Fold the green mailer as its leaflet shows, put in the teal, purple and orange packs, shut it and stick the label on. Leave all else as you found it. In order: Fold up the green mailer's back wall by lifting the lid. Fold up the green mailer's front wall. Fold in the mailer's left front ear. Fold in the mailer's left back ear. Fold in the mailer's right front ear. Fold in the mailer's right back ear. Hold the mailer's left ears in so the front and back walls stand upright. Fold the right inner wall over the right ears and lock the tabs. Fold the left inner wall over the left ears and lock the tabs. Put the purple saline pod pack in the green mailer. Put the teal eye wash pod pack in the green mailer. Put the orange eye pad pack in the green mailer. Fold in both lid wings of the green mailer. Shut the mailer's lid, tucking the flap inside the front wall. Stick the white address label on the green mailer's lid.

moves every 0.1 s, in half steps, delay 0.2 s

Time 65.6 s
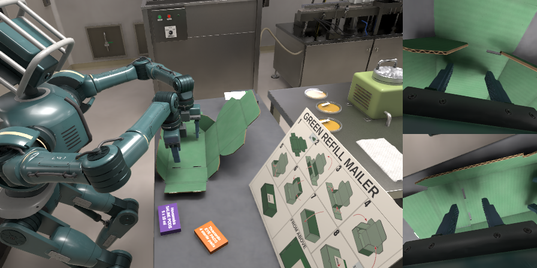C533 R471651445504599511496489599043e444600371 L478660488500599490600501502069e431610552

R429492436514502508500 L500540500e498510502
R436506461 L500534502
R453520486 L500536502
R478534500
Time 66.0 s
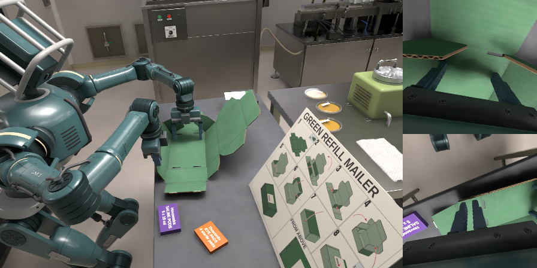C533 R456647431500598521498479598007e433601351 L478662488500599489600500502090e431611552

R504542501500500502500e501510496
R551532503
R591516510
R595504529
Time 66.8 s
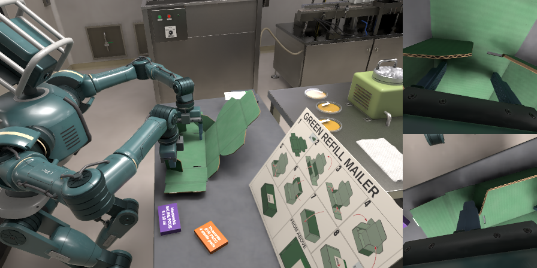C533 R470654438498598521498479598000e438605357 L478662488500599490600500502090e431610551

R483520564e518494543
R480522544e511498528
R482518526
R484516513
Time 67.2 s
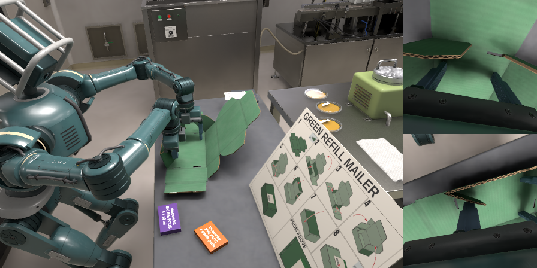C533 R469656452499598521498479598000e444604369 L478662488500599490600500502090e431610551

R489512504
R510496490
R538478475500500500500
R561468454504502491500
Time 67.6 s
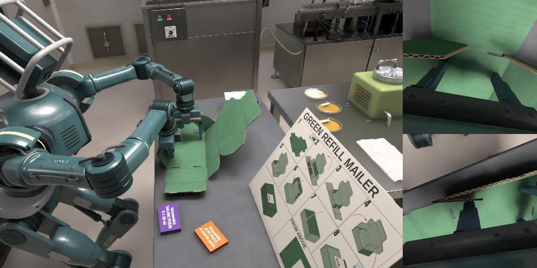C533 R466658454500598521498479598000e444605371 L478662488500599490600500502090e431610551

R572470440507504482500
R582474438510506478500
R590478445510508478500
R595486454510508478500
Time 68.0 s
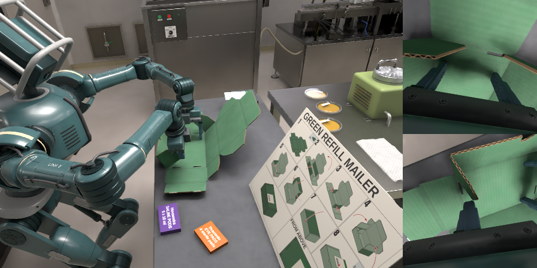C533 R478652444508597524498476597000e442604364 L478662488500599490600500502090e431610551

R599494462510506478500
R602498469510506478500e497510492
R601500475508506478500e503506504
R585510487
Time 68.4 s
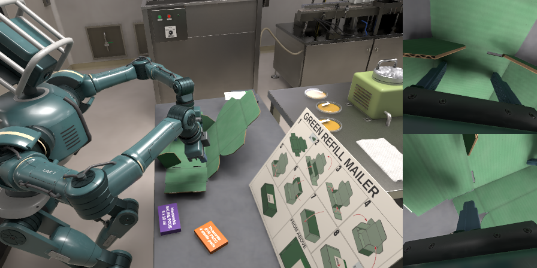C533 R498649434525592531498468595000e439606358 L478662488500599490600500502090e431610551

R562522497501502496500
R533536502
R507544503
R474530501
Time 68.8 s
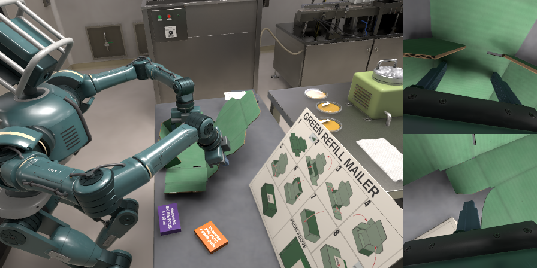C533 R513653431533588533498466594000e441609362 L478662488500599490600500502090e431610551

R445506500
R433492500
R426500505
R430500529
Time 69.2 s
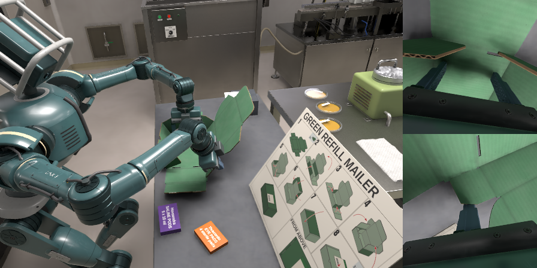C533 R505654431535588533498465594000e437609356 L478662488500599490600500502090e431610551

R441486554
R458488573
R477498577
R499514573e531492557
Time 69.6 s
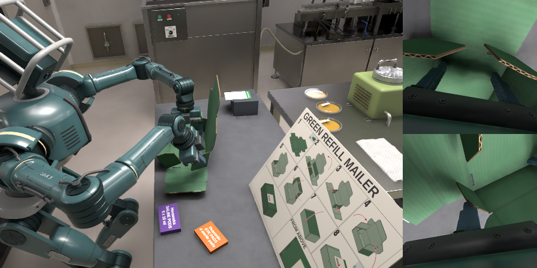C533 R493652438534588533498466594000e436608354 L478662488500599490600500502090e431610551

R512524565
R516528546
R515526528
R517522513
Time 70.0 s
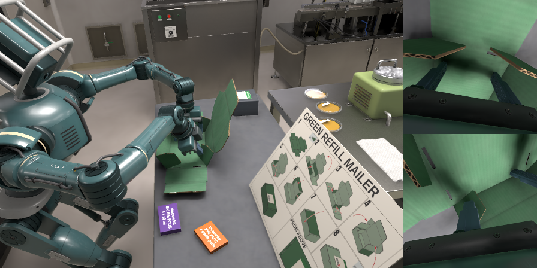C533 R492654453534588532498466594000e442606365 L478662488500599490600500502090e431610551

R513516504
R498492490
R481470473
R468466449
